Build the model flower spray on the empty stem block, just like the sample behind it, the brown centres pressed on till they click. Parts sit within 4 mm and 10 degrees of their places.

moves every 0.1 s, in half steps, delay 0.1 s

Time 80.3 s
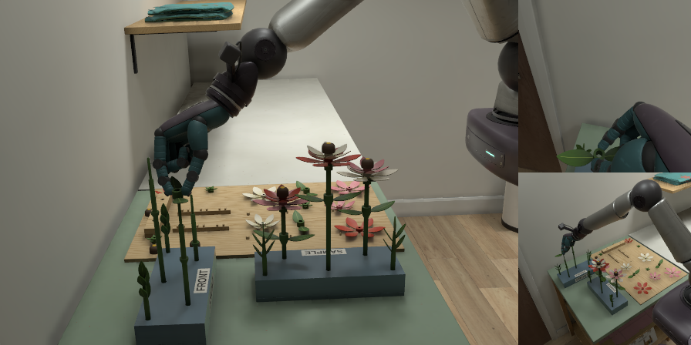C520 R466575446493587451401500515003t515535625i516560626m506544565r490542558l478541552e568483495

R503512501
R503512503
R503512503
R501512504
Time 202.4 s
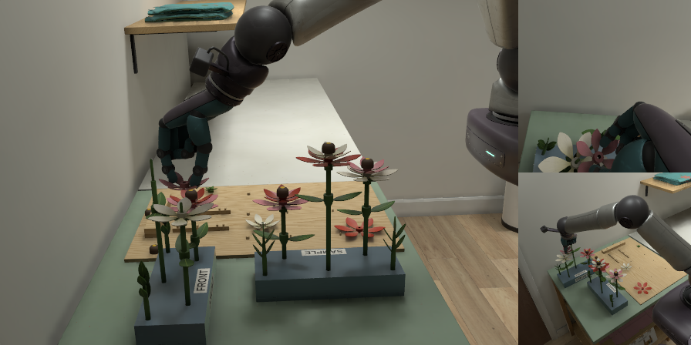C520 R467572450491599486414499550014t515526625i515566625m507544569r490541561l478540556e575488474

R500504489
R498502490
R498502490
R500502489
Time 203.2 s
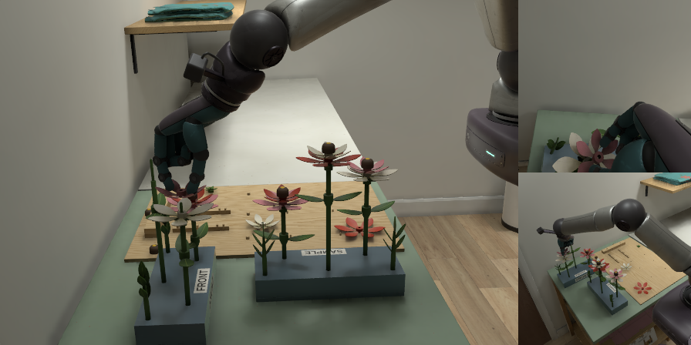C520 R466573446492599485414501551014t515526625i515566625m507544569r490541561l478540556e573491473

R502512499
R503512501
R501512502
R501512502
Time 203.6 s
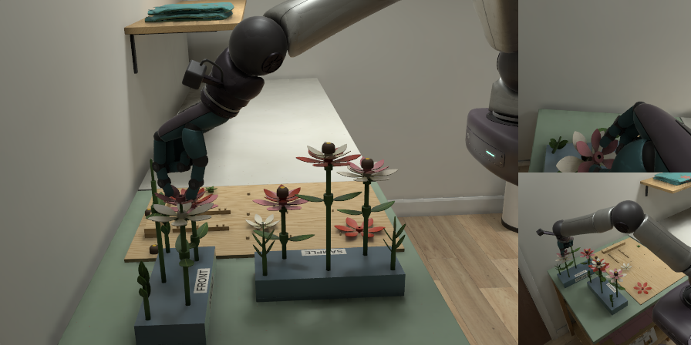C520 R466576445492599485414501551014t515526625i515566625m507544569r490541561l478540556e573492472

R499512503
R499512503
R497510503
R499506503
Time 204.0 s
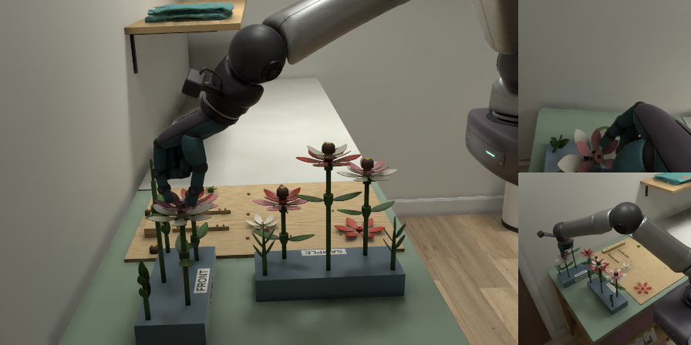C520 R466578445492599485414501551014t515526625i515566625m507544569r490541561l478540556e572494471

hold
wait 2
Rt500501499i500499499
Rt500495500i500506500m500500502r500500502l501500501
Rt500488500i500513500r500499503l501499503
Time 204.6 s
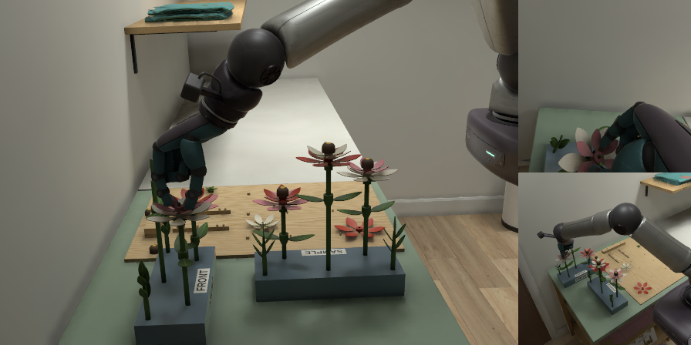C520 R465579445492599485414501551014t515526624i515566625m507544569r490541561l478540556e572494471

Rt500486500i500515500m500501503l500499504
Rt500490500i500512500m500500504r500500502l500500502
Ri500505500r500500502l500500501
hold
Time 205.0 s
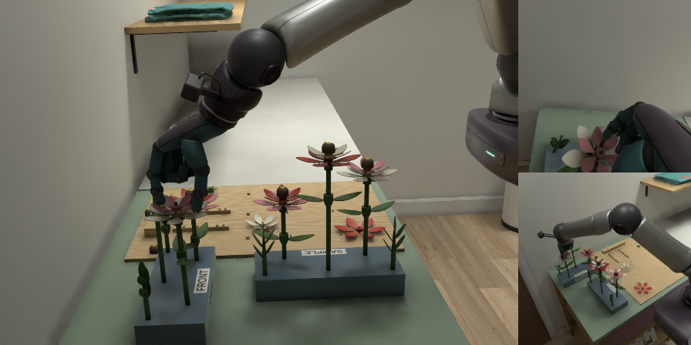C520 R465579445492599485414501551035t515513624i515582625m507544573r491540565l479539559e572494471

hold
R503492503
R504482505
R502460512500498500500
R497436520500494500500
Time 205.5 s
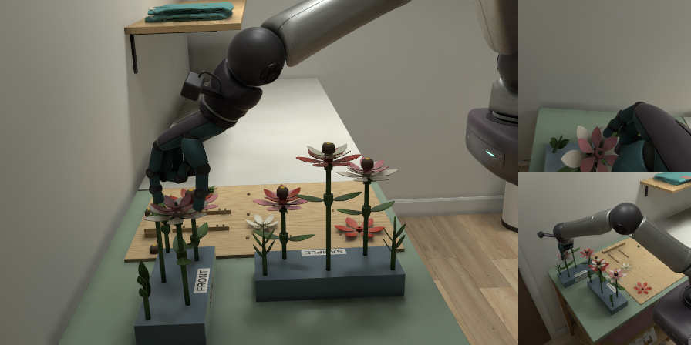C520 R466577445492599485414501551036t515512624i515582625m507544574r491540566l479539559e572493472

R476418539503482501500
R449412562504464500500
R423412585507448502500
R409416597509440501500
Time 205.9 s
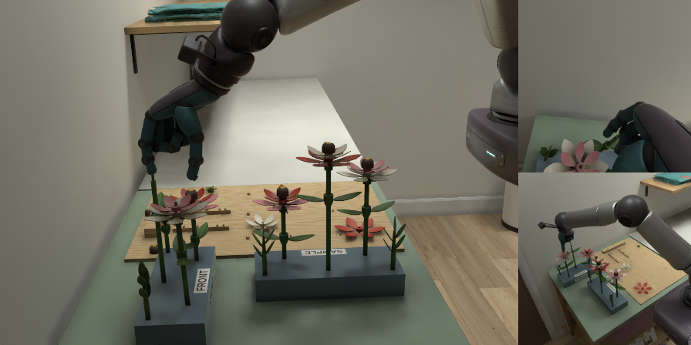C520 R460564452494599486408500539036t515512624i515582625m507544574r491540566l479539559e569488483

R413436602509436501500
R420468605510434503500
R436516608510434503500
R455562607508436503500
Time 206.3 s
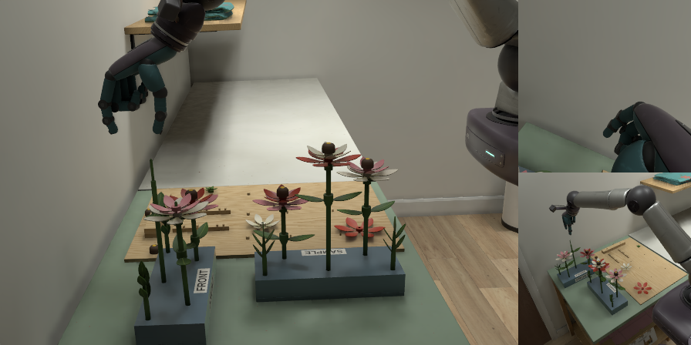C520 R445555470498600490400499502036t515512624i515582625m507544574r491540566l479539559e557492503

R474602600507444502500
R490626587505452502500
R499638577505458502500
R506642571505462502500
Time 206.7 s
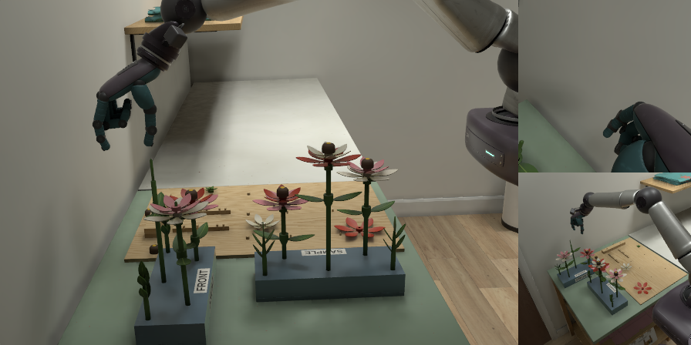C520 R440573486500600494405499469036t515512624i515582625m507544574r491540566l479539559e549501520

R507644568505464502500
R509644567505464502500
R508642566504464500500
R507634564504466500500
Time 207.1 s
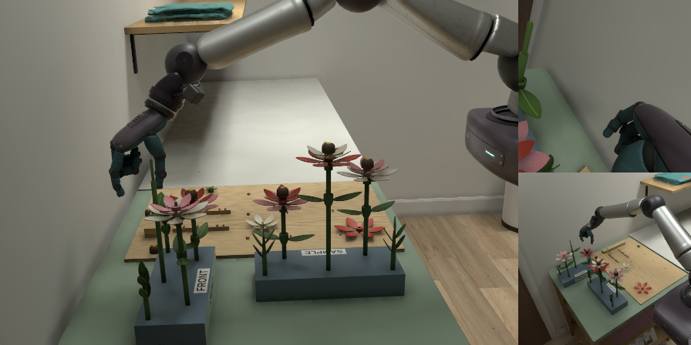C520 R441598498500600498414499449036t515512624i515582625m507544574r491540566l479539559e543516534

R505616554504472500500
R505592536503482501500
R503560518501490502500
R503530507
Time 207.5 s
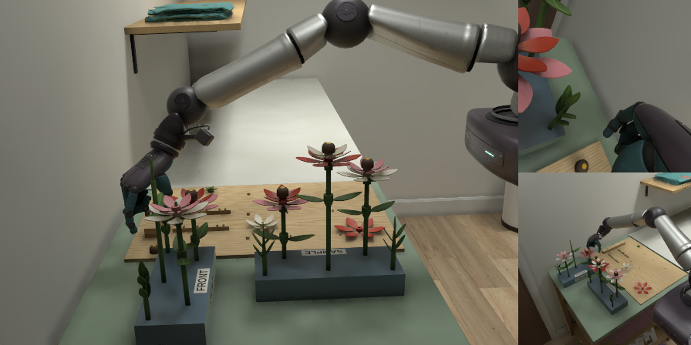C520 R441617506500600500423500437036t515512624i515582625m507544574r491540566l479539559e540530539

hold
hold
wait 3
R504498499
R503498497
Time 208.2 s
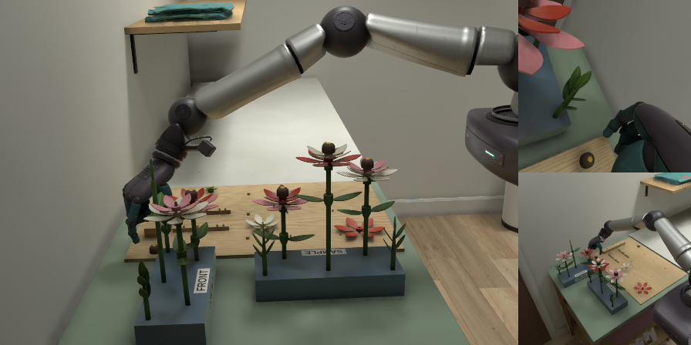C520 R441620507500600500423500436036t515512624i515582625m507544574r491540566l479539559e540531540

hold
hold
hold
R503506501t500507500i500494500
R502514499t500513500i500488500
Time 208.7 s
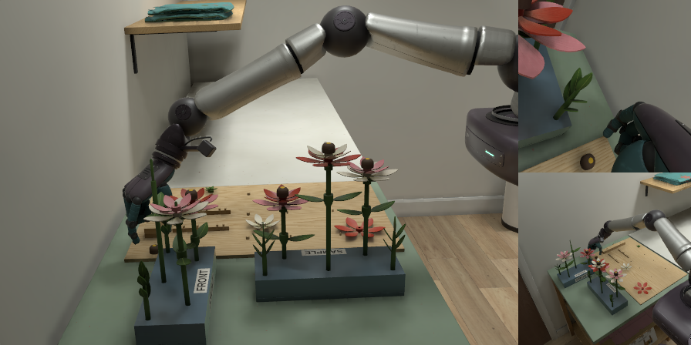C520 R442620507500600500423500436034t515513624i515581625m507544574r491540566l479539559e540531540

R502520499i500488500
R500520500t501508499i501493499m500500499
R501516502t500502500i500497500m499500500
R501514502t501507498i501492498m500500499r499500499
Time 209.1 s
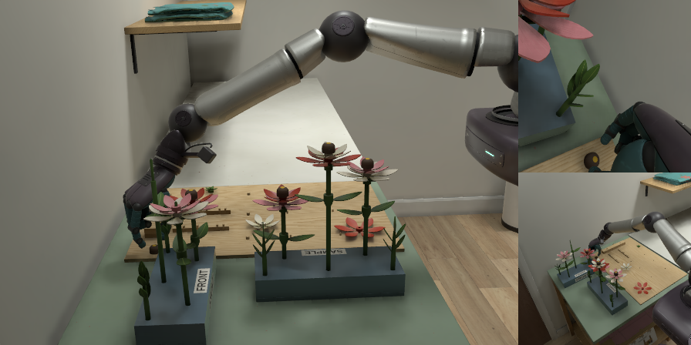C520 R441624506500600500423500436017t515525624i516569625m506544574r491540566l479539559e540534539

R503514501t501518495i502481495m500500497r500500497l500500498
R503512501t500503500i500498500m500500501r499500500l500501500
R503510501t500508498i500494499m500500499r500501499l500501499
R503510501t499488503i498513504m500500502r500500502l500500502
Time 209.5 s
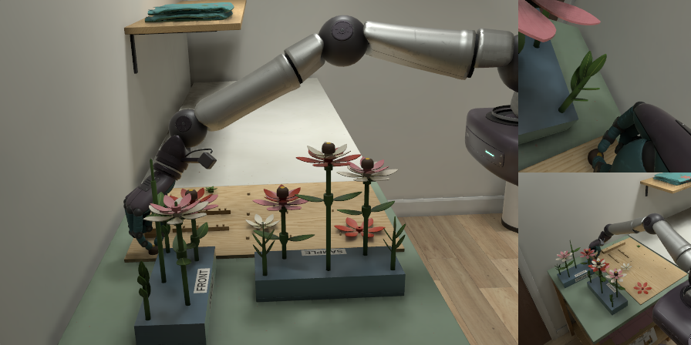C520 R441626507500600500423500436003t515534622i516561623m506543573r490540565l479540559e539536539

Rt500488502
Rt500486503i499511502
Rt500495501i500503500
Rt500501500
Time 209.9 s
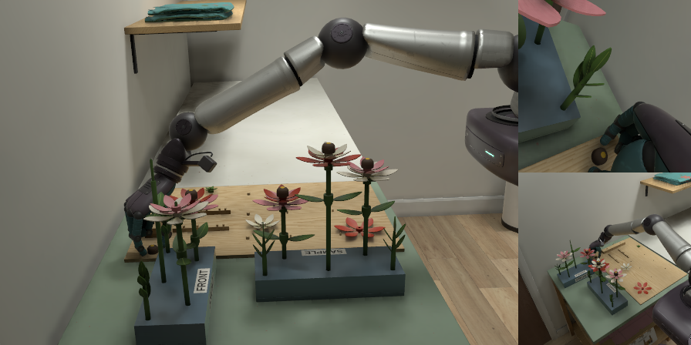C520 R441627507500600500423500436020t515522625i515570625m506543574r490540566l478539560e539537539

Ri500498500
R502496499
R502482499
R502468499
R503458501
R503458501
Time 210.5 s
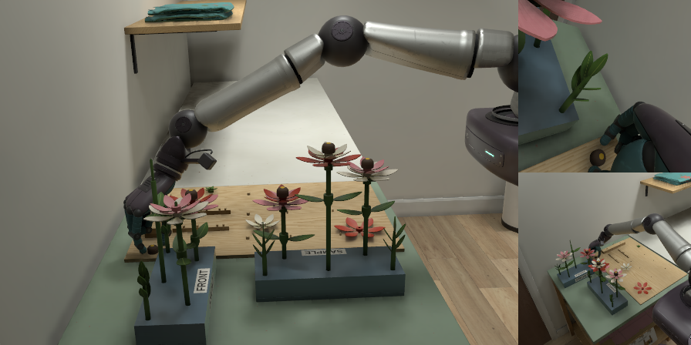C520 R441624506500600500423500436017t515524624i515569626m506543574r490540566l478539560e540534539

R503472501
hold
hold
hold
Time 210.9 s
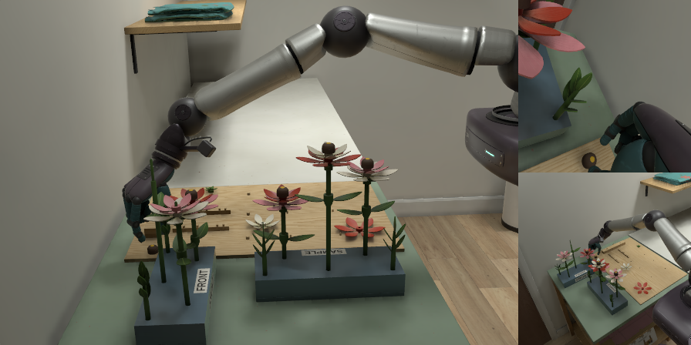C520 R441620507500600500423500436017t515524624i515569626m506543574r490540566l478539560e540531539

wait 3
R498514501
R496530501
R496540500
R498536501
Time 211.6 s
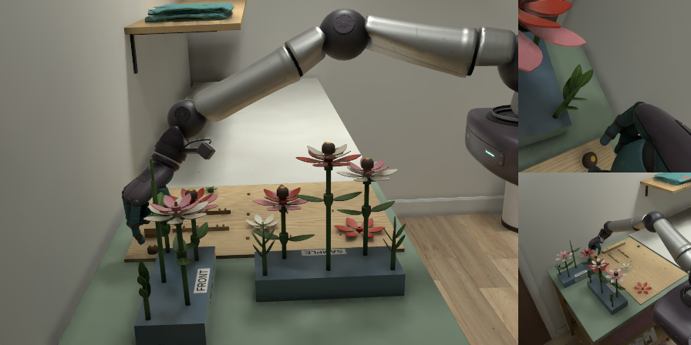C520 R441623507500600500423500436017t515524624i515569626m506543574r490540566l478539560e539535539

R502524499
R503510501
hold
hold
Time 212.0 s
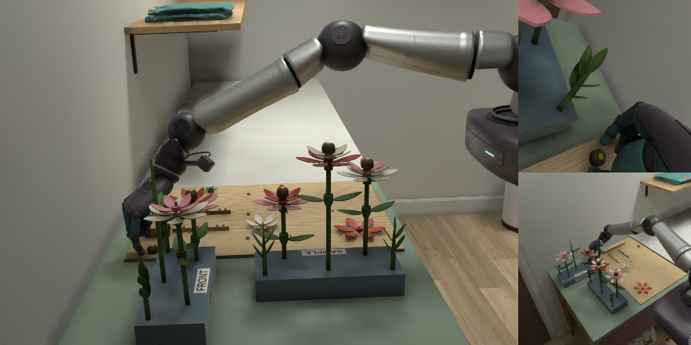C520 R440627506500600500423500436017t515524624i515569626m506543574r490540566l478539560e539538538

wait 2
Rt500511500i501488500
hold
Rt500502500i500497499
Rt500505498i500494497m500500499r500500498l501500498
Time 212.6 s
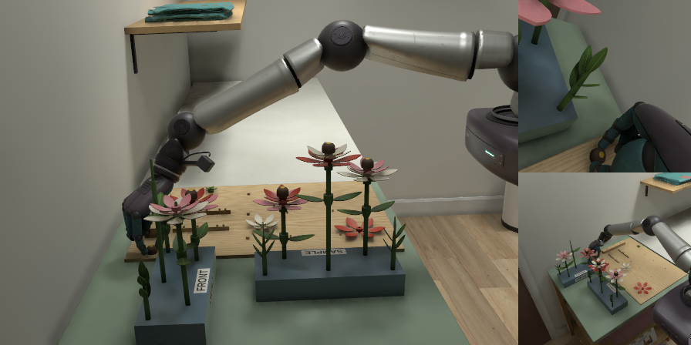C520 R440627507500600500423500436008t515530625i516562626m506543574r490540566l478539560e539538538

Rt501507497i501493497m500500497r500500497l501500497
Rt501508498
R503490501m500500497r500500497l501500497
R502476499m500500497r500500497
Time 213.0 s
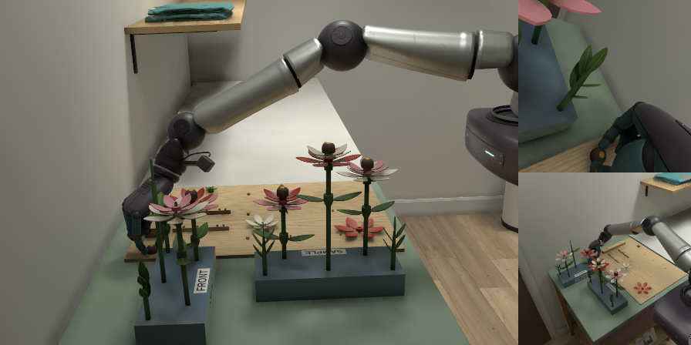C520 R440627506500600500423500436007t515531624i516562625m507544571r490540563l479539557e539538538

R503450497m500500497l500500498
R506422487m500500497r500500497l500500498
R512396474500502500500
R517376461m500500497r500501498l500501498
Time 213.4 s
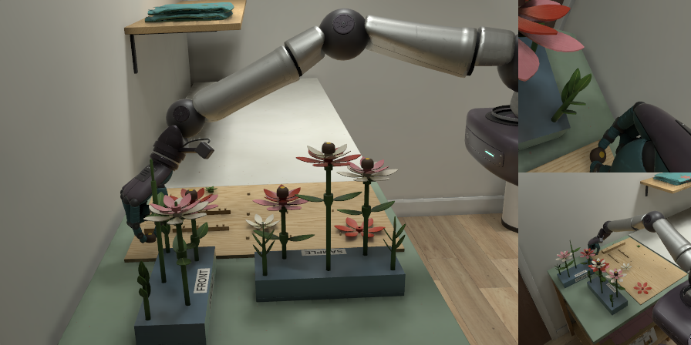C520 R441616505500600500423500436007t515531624i516562625m507544568r490540560l479539554e540529538

R521364449500504500500
R522360445
R521358443500504500500m500501498r499501499l500501499
R522360445
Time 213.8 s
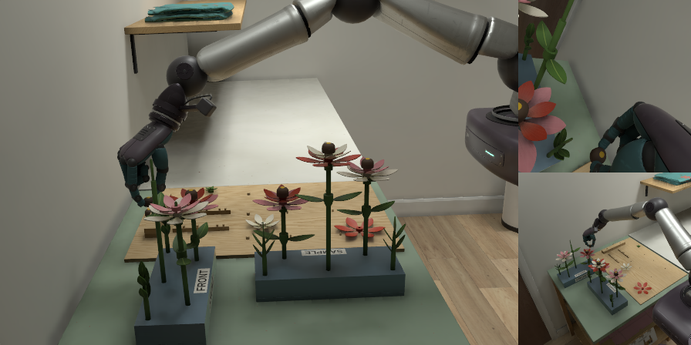C520 R444592496500600500422500438007t515531624i516562625m507544565r490541558l479540553e545511534

R522358445499504498500
R524360444499504498500e531434464
R525364437e533440462
R528370427500504500500e532446456
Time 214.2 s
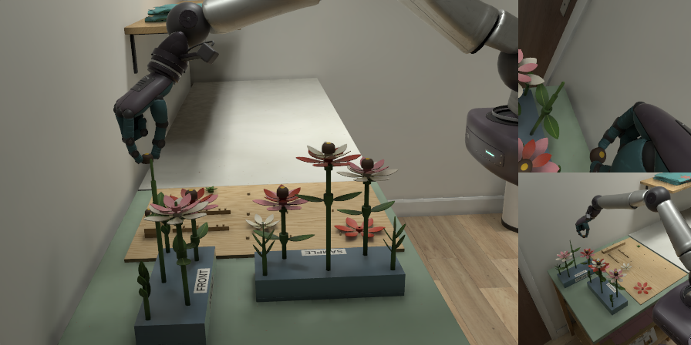C520 R448568486500600500420500439008t515531624i516562625m507545564r490541558l478541552e551498528

R534394410500506500500e531452446
R540426391500508500500e529460435
R545476378500508500500e521472432
R545526378500508500500
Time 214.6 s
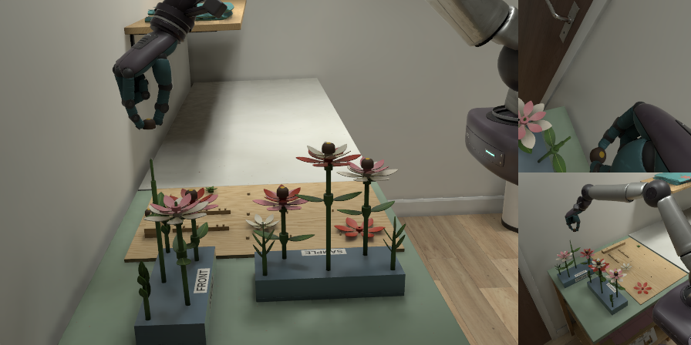C520 R454554468500600500418500443008t515531624i516562625m507545564r490541558l478541552e557490517

R542562386500508500500
R539578395500508500500
R533574417
R522564447500504500500
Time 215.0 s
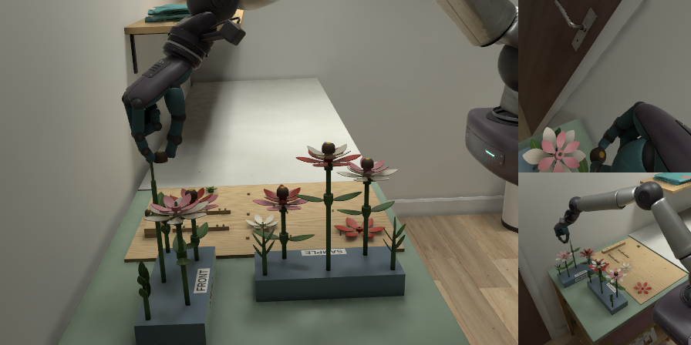C520 R461566449500600500416500446008t515531624i516562625m507545564r490541558l478541552e558490506

R512546476
hold
hold
hold
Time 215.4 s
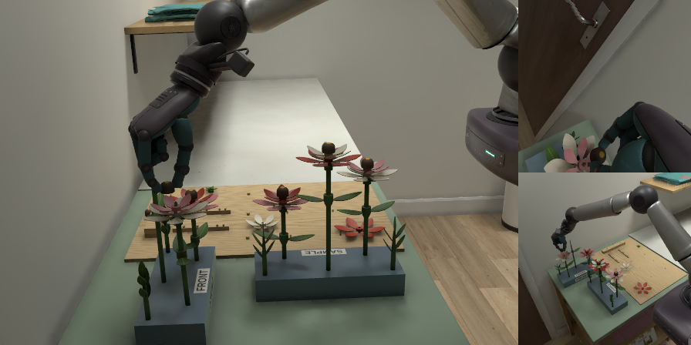C520 R462572445500600500415500447008t515531624i516562625m507545564r490541558l478541552e557492503

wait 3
R501498504
hold
hold
R505500502
R510502503
R511504502499500498500
R512504504
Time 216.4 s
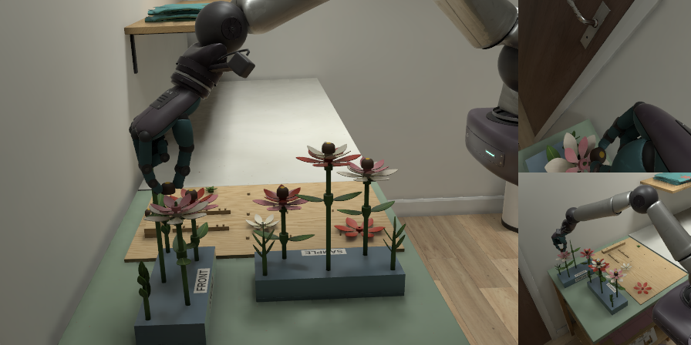C520 R462573446501600500415500447008t515531624i516562625m507545564r490541558l478541552e557491504

R510506505
R510508505
R508508503
R505510502
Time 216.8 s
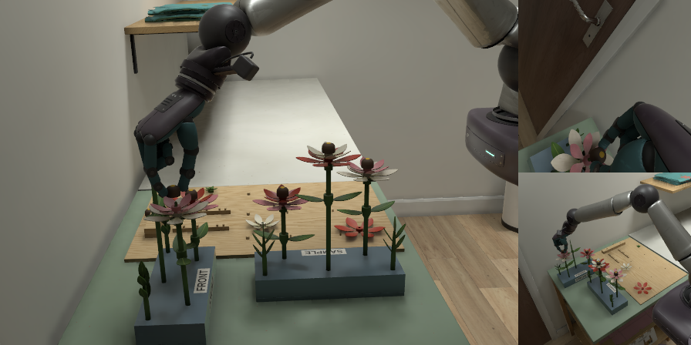C520 R464574446501600500415501447008t515531624i516562625m507545564r490541558l478541552e558491504

R503510501
R503512501
R503512501
R503512503
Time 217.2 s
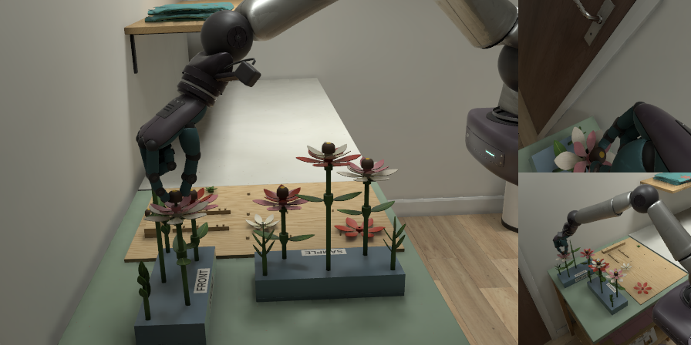C520 R464576446501600500415501447008t515531624i516562625m507545564r490541558l478541552e557491504

R503510503
hold
hold
hold
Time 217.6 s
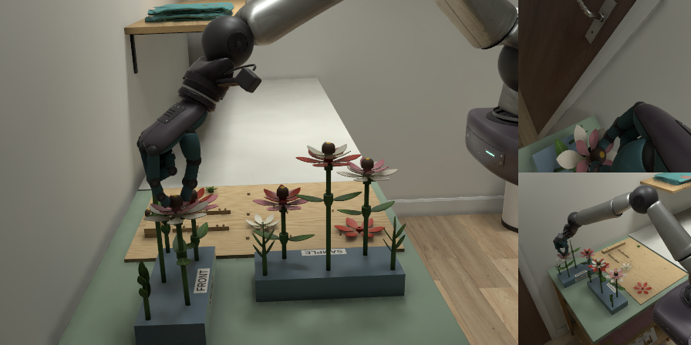C520 R464578446501600500415501447008t515531624i516562625m507545564r490541558l478541552e557492504

R507498497499500498500
R511496494
hold
hold
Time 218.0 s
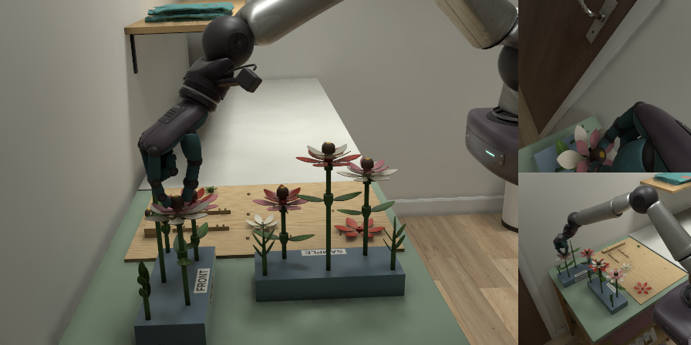C520 R465578445502600500415502447008t515531624i516562625m507545564r490541558l478541552e557491503

hold
hold
Rt500504499i500497499
Rt500499500i500499500
Rt500498500i500502500
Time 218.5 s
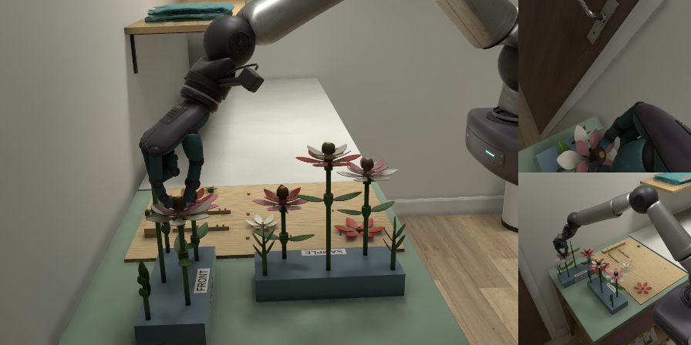C520 R465578445502600500415502447009t515530624i516562625m507545564r490541558l478541552e557491503

Rt500496500i500504500
Rt500496500i500504500
Rt500497500m500500501r500500501l500500501
Ri500502500m500499505r500499504l501498503
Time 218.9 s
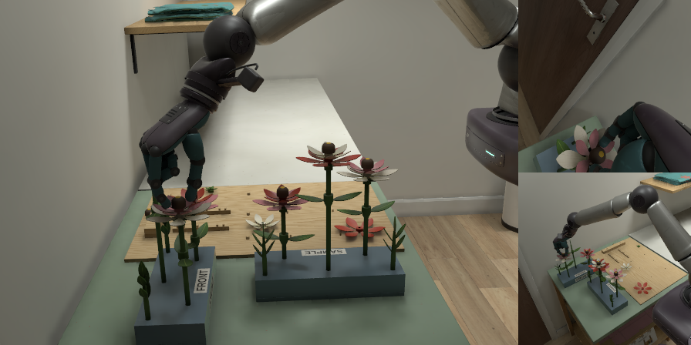C520 R465577445502600500415502447015t515526624i516566625m507545564r490541558l478541553e557491503

Rm500499507
Rm500499507l501498503
Ri499501500m499500505r500500502l501499503
R503496503r500500502l500500502
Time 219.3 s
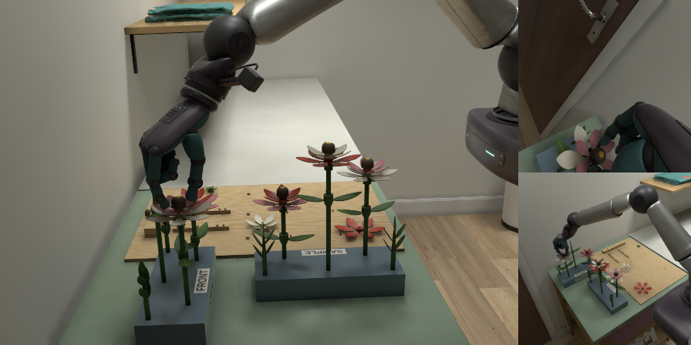C520 R465577445502600500415502447015t515526624i516568625m507543572r490540562l479539556e557491503

R503492503m500500502r500500502l500500502
R503480503r500500502
R503466501m500500501r500500502l500500502
R502456506r500500502
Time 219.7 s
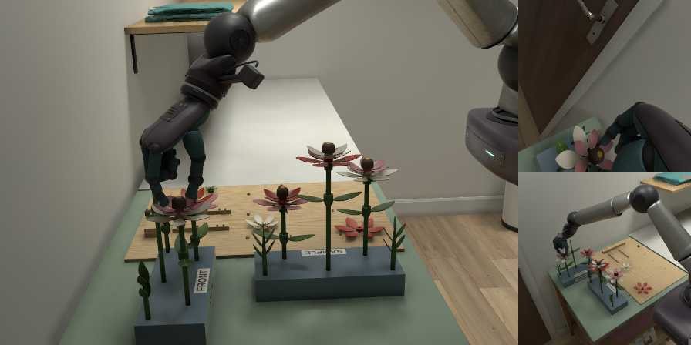C520 R465575445502600500415502447016t515525624i515569625m507543574r490540565l478539559e558490504

R502458516
R501468519
R502482516
hold
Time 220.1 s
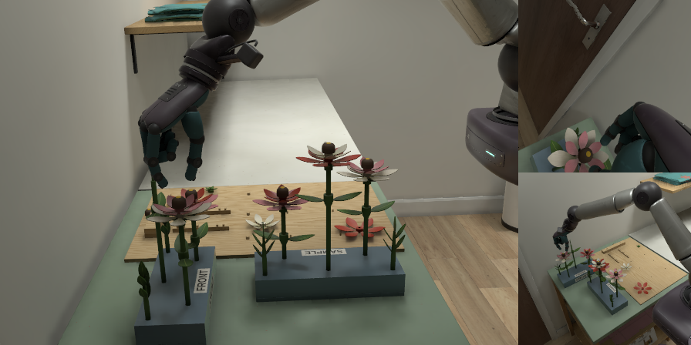C520 R465569447502600500415502447016t515525624i515569625m506543574r490540566l478539560e560488505

hold
R503498501
hold
Rt500499500i500502500
Rt500491502i500511502
Rt500478502i500522502
Rt500471500i500531499
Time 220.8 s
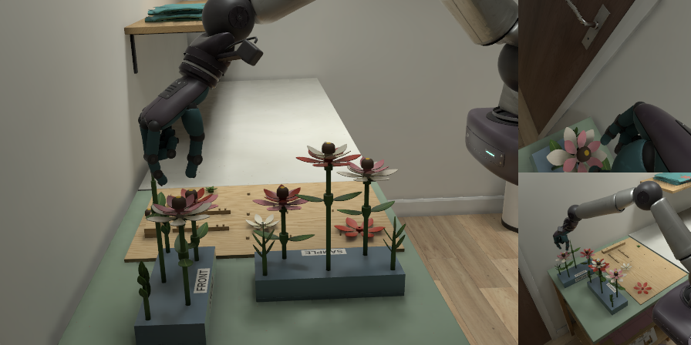C520 R465569447502600500415502447024t515521625i515575627m506543574r490540566l478539560e560488505

Rt500471497i500525497
Ri500515496
hold
hold
